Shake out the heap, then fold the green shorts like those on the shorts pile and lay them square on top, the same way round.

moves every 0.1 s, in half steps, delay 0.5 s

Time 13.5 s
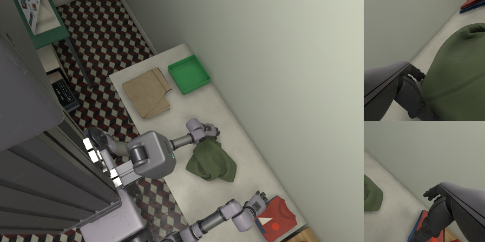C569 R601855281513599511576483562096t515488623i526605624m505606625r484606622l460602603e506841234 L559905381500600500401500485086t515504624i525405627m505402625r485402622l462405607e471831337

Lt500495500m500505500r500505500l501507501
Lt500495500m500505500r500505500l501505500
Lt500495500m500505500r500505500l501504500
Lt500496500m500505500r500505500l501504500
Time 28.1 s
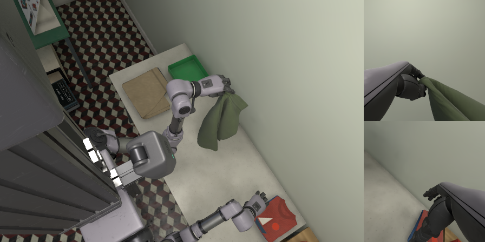C569 R601855281513599511576483562096t515488623i526605624m505606625r484606622l460602603e506841234 L555759380562577515425564481000t520437615i523420629m505450626r487431621l467430610e494809338

hold
hold
hold
hold
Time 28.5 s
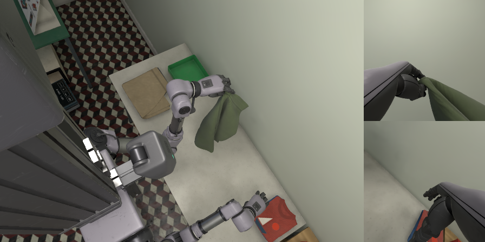C569 R601855281513599511576483562096t515488623i526605624m505606625r484606622l460602603e506841234 L555759380562577515425564481000t520437615i523420629m505450626r487431621l467430610e494809338

hold
hold
hold
hold
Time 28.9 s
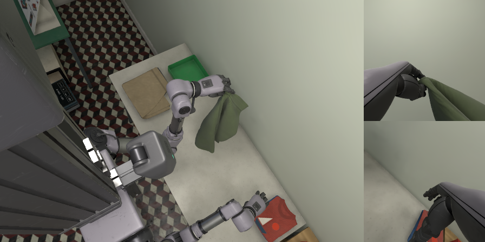C569 R601855281513599511576483562096t515488623i526605624m505606625r484606622l460602603e506841234 L555759380562577515425564481000t520437615i523420629m505450626r487431621l467430610e494809338

hold
hold
hold
hold
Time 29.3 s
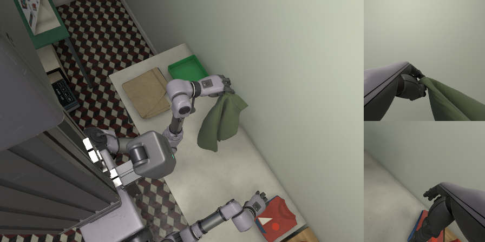C569 R601855281513599511576483562096t515488623i526605624m505606625r484606622l460602603e506841234 L555759380562577515425564481000t520437615i523420629m505450626r487431621l467430610e494809338

hold
hold
hold
hold
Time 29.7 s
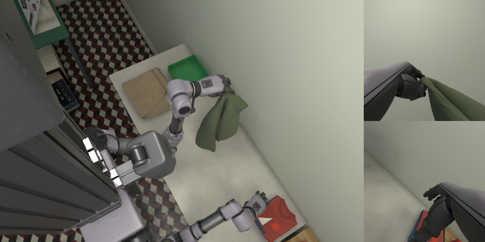C569 R601855281513599511576483562096t515488623i526605624m505606625r484606622l460602603e506841234 L555759380562577515425564481000t520437615i523420629m505450626r487431621l467430610e494809338

hold
hold
hold
hold
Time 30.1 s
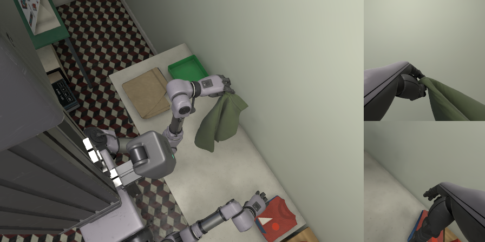C569 R601855281513599511576483562096t515488623i526605624m505606625r484606622l460602603e506841234 L555759380562577515425564481000t520437615i523420629m505450626r487431621l467430610e494809338

hold
hold
hold
hold
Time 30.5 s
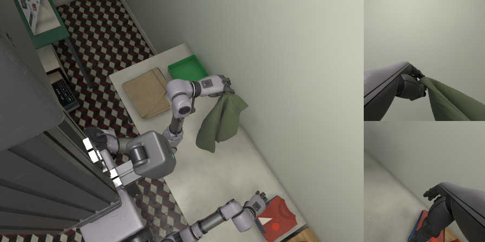C569 R601855281513599511576483562096t515488623i526605624m505606625r484606622l460602603e506841234 L555759380562577515425564481000t520437615i523420629m505450626r487431621l467430610e494809338

hold
hold
hold
hold
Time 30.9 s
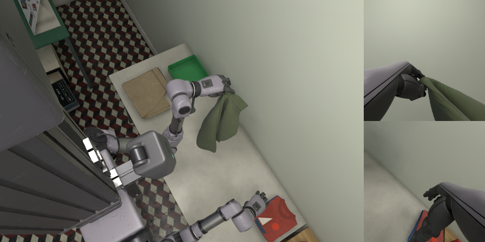C569 R601855281513599511576483562096t515488623i526605624m505606625r484606622l460602603e506841234 L555759380562577515425564481000t520437615i523420629m505450626r487431621l467430610e494809338

hold
hold
hold
hold
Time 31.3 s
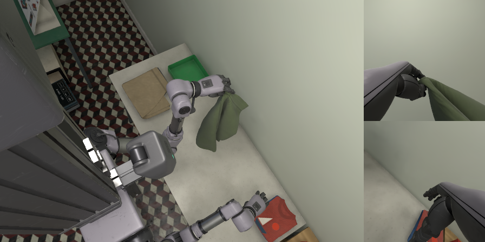C569 R601855281513599511576483562096t515488623i526605624m505606625r484606622l460602603e506841234 L555759380562577515425564481000t520437615i523420629m505450626r487431621l467430610e494809338

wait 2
R500494500502500501500 L500498500500502500500
R504464500506498505500 L503498495500508500500
R508432502511498510500 L503498490500516500500
R512416502514496512500 L505498487498520499500
R509414505516496513500 L502498488498522499500
R510416503515496515500 L503498486500522500500
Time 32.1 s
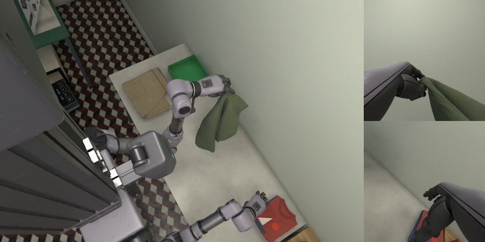C569 R601855281513599511576483562096t515488623i526605624m505606625r484606622l460602603e506841234 L555759380562577515425564481000t520437615i523420629m505450626r487431621l467430610e494809338

R510416503515496515500 L505498487500522500500
R511414501515496515500 L505498487498522499500
R510416503516496513500 L504500488498522499500
R510416503516496513500 L504500488500522500500m500516491
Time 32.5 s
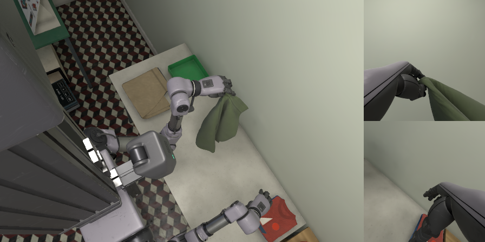C569 R602844282508598518576483562096t515488623i526605624m505606625r484606622l460602603e514838231 L556759378563577509424564489000t520437615i523420629m505450626r487431621l467430610e492810342

R510414503516498513500 L505498487500522500500
R510418503513498514500 L505496487498520499500
R509420505515496515500 L504498488498522499500
R507428517517496516500 L505500487498522499500
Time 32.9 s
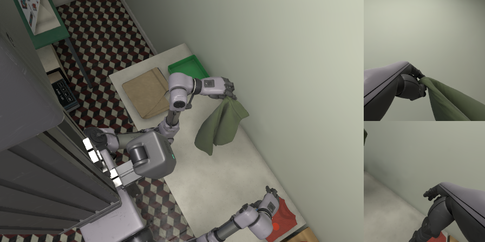C569 R604826283497596528576484563096t515488623i526605624m505606625r484606622l460602603e527831227 L557759374564577499423564501000t520437615i523420629m505451626r487431621l467430610e489811350

R503440529517496516500 L505500487500522500500
R498446538517496516500 L504498488500522500500
R498446538516496517500 L504498488500522500500t501481485
R499448536516496517500 L505498487498522499500
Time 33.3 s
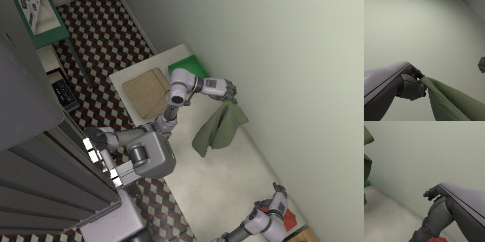C569 R605808284487592538576484563096t515488623i526605624m505606625r484606622l460602603e538822223 L558759371563577489424564513000t520437615i523420629m505451626r487431621l467430610e487810356

R499448536516496517500 L505498487498522499500
R498448538518496516500 L505498487500522500500
R500448538518498516500 L506498488500522500500
R499450536516498517500 L506500488498522499500
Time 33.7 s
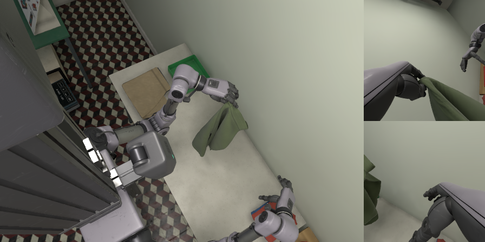C569 R605794289476584548576485563096t515488623i526605624m505606625r484606622l460602603e545814226 L559759368560577479427564525000t520437615i523420629m505451626r487431621l467430610e484809362

R498448538516496517500 L505498487498522499500
R499448536516496517500 L505498487500522500500
R500450534515496515500 L504498488500520500500
R500470522511498510500 L504498493500514500500
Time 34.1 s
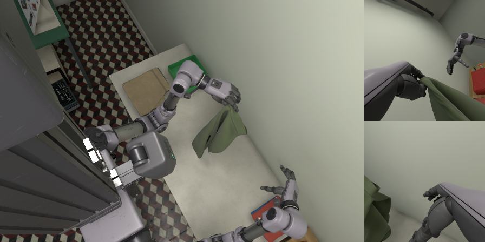C569 R604782298464574557576487564096t515488623i526605624m505606625r484606622l460602603e550808232 L559759365557577470433564537000t520437615i523420629m505451626r487431621l467430610e483807366

R500490509
L500500500
hold
hold
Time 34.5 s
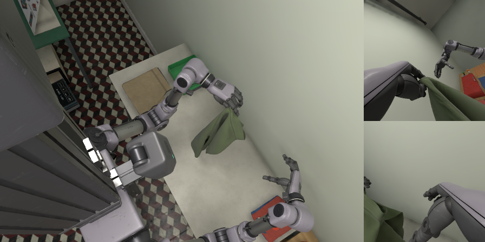C569 R604771306454561564576490565096t515488623i526605624m505606625r484606622l460602603e553802238 L560759361551576461440564547000t520437615i523420629m505451626r487431621l467430610e484804368

hold
hold
hold
hold
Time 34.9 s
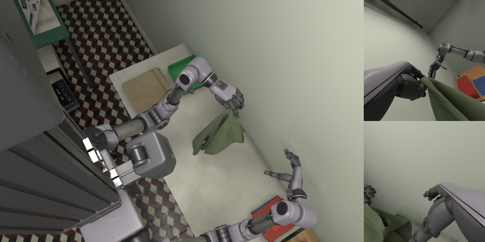C569 R604766309450556566575490565096t515488623i526605624m505606625r484606622l460602603e554800240 L561759360549576458443564551000t520437615i523420629m505451626r487431621l467430610e485802369

hold
hold
hold
hold
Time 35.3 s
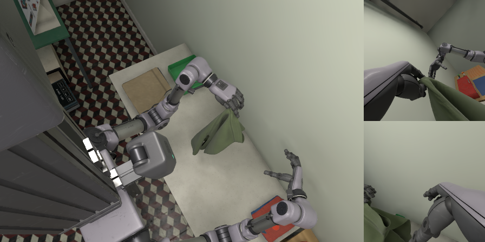C569 R604767308451556566575490565096t515488623i526605624m505606625r484606622l460602603e554800240 L561759360549576458443564551000t520437615i523420629m505451626r487431621l467430610e485803369

hold
hold
hold
hold
